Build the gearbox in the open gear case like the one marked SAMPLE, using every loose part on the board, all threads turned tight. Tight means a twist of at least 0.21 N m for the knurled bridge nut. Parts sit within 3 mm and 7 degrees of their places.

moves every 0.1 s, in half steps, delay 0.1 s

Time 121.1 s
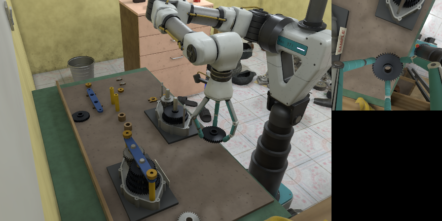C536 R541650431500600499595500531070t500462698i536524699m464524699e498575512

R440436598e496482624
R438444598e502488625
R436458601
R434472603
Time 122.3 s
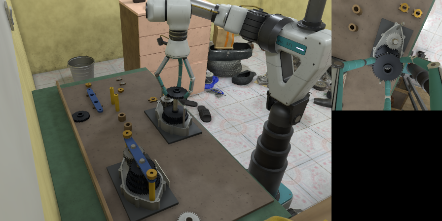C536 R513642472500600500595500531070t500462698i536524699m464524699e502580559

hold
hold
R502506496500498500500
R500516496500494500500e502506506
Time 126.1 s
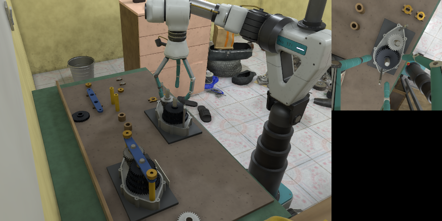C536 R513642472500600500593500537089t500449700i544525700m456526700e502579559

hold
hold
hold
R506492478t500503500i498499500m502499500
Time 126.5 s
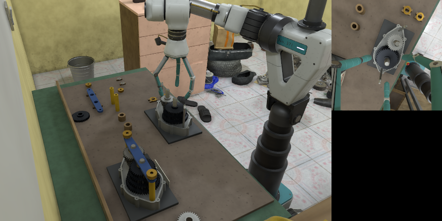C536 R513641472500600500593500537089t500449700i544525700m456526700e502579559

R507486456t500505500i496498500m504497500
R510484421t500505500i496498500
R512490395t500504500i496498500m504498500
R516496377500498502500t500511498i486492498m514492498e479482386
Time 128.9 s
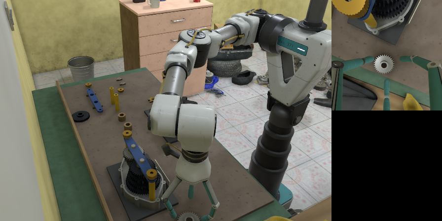C536 R523671365501600501592499540075t500456700i538522700m462522700e527593454

hold
hold
hold
R502512502
R502524502
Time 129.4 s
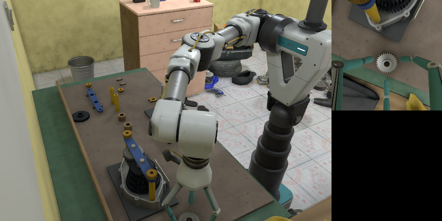C536 R524672363500600500592500540075t500456700i538522700m462522700e528594453

R502534502
R502536502
R502530500
R502520500
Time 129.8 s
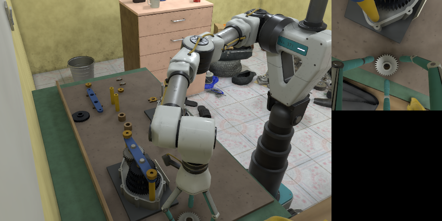C536 R524677363500600500592500540075t500456700i538522700m462522700e528597453

R502510500
hold
hold
Rt500506500i495497500m505497500
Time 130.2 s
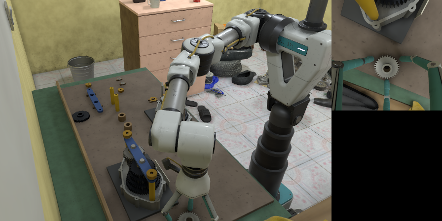C536 R523679363500600500592500540075t500456700i538522699m462522700e529598453

Rt500511500i490494500m510494500
Rt500512500m511494500
Rt500506500i491495500m505497500
Rt500506498i493496498m507496498
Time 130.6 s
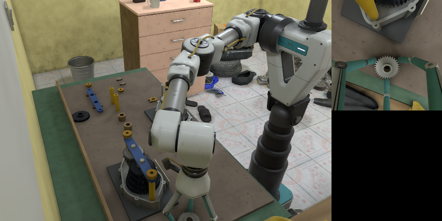C536 R523679363500600500592500540062t500464700i533519700m467519700e529598453

Rt500517495i478487494m522487494
Rt500528492i464479488m536479488
Rt500530491i460478486m541477485
R502494502
R502482502m539478486
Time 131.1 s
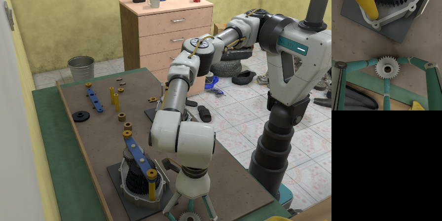C536 R523679363500600500592500540056t500468698i531518699m469518699e529598453

R501458512t500527492i462478486
R500430530
R496412554
R492402576
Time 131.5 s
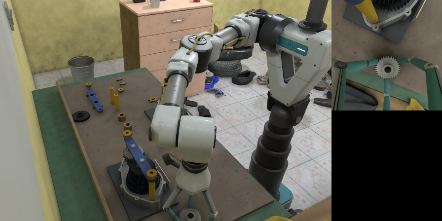C536 R523672366500600500592500540056t500469698i531518699m469518699e524592457

R489402593
R488408605
R487424615
R486444623e439460610
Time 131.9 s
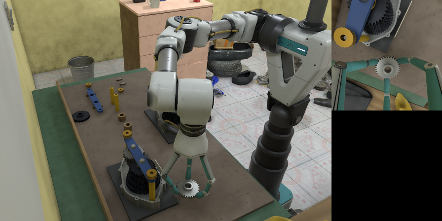C536 R521657382500600499592501540056t500469698i531518699m469518699e511583474

R484460629t500526493i461479486m539479486
R484468633
R486468633
R486468633
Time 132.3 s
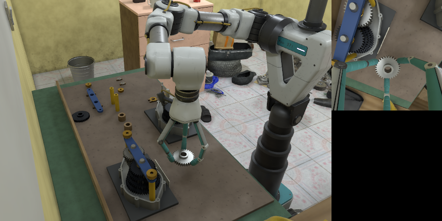C536 R517650404500600499592501540056t500469698i531519699m469518699e502578495

R486468633
R486470633
R486470631
R486468631
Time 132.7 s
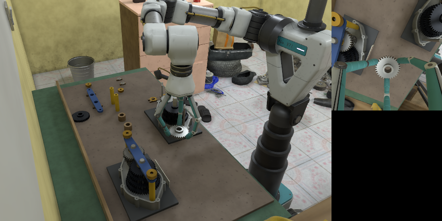C536 R514646426500600499592501540056t500469698i531519699m469518699e498576517

R486468631
R484470633i461480486m540480485e508500635
R484476633e516504636
R486482635e523510638
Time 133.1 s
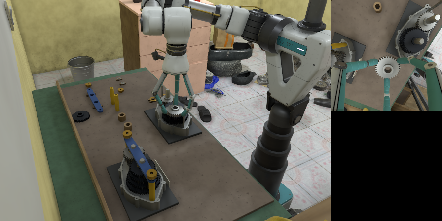C536 R511641449500600499592501540056t500469698i531519699m469519699e498576540

R486490635e532516637
R486492633
R486496625
R490500610
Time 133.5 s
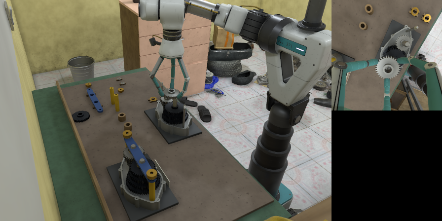C536 R508640472500600499592500540056t500469698i531519699m469519699e504579563

R492508584
R496516554
R500518528
hold
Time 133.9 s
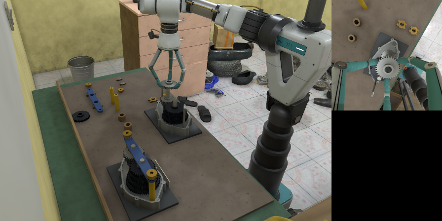C536 R506642486500600499592500540056t500469698i531519699m469519699e509583574

Ri460481485m540480485
hold
hold
R498506496
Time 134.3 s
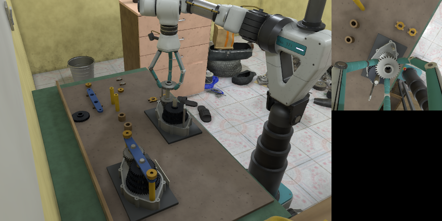C536 R506643487500600500592500540056t500469698i530519699m469519699e509583574

R496518494
R496526494
R498528496
R502534498t500524494m541480485
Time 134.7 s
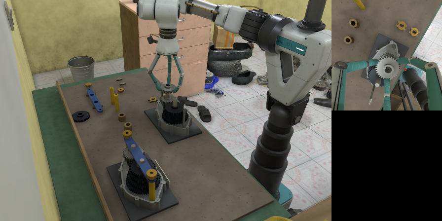C536 R505647486500600500592500540056t500469698i530519699m469519699e508585574

R504542500
R504538500
R502528500
R502514498
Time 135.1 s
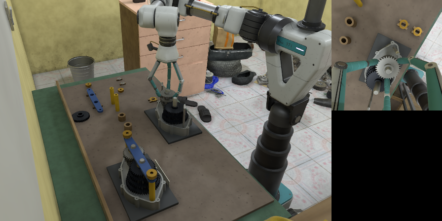C536 R505654486500600500592500540056t500469698i530519699m469519699e508587574

hold
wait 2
R504500500t500518496i469486490m532485490
Rt500506499i489495498m511495498
Rt500499500i501500500m499500500
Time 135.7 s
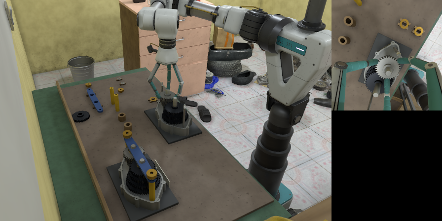C536 R505655486500600500592500540057t500469698i531520699m468519699e508588574

Rt500499500i501500500m499500500
Rt500499500i501500500m499500500
Rt500499500i501501500m499501500
Rt500493500i504502500m496502500
Rt500491500i505502500m495503500
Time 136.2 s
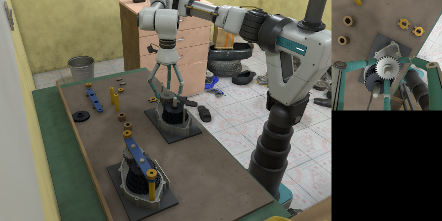C536 R505655486500600500592500540063t500466698i534521699m466521699e508588574

Rt500492501i504501500m497501500
Rt500497501i501500500
R502494498m501499500
R502482498
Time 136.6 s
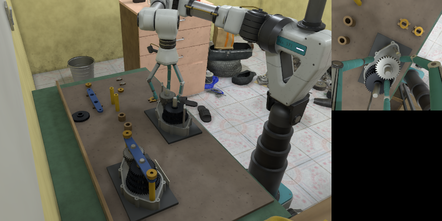C536 R505655486500600500592500540074t500457699i538522699m462522699e508588574

R502466498e504488504
R504444498e506478502
R504432498
R504438498
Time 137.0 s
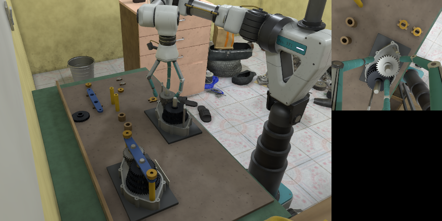C536 R505649486500600500592500540074t500457699i538522699m463522699e509584574

R502452498
R502470500
hold
hold
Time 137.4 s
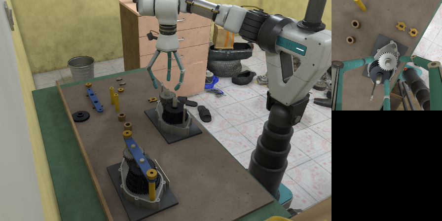C536 R505642486500600500592500540074t500457699i538522699m463522699e509583573

hold
hold
R484492497t500494500i504502500m495502500
R460486497
R428492494500498500500m496502500
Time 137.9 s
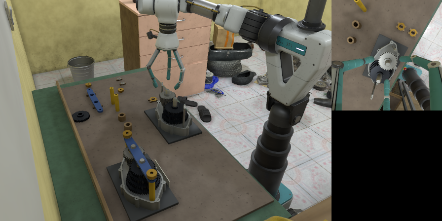C536 R504641486500600500592500540075t500456699i538522699m462522699e509582573

R402504494
R384518493500496500500
R376528492
R374532492500496502500e484508471
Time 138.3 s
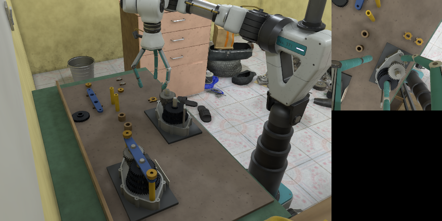C536 R487642485501600500591499541083t500451699i541524699m458524699e506584569

R374534494e483504467
R374532494500496504500
R374534494500496504500
R374534492500496504500
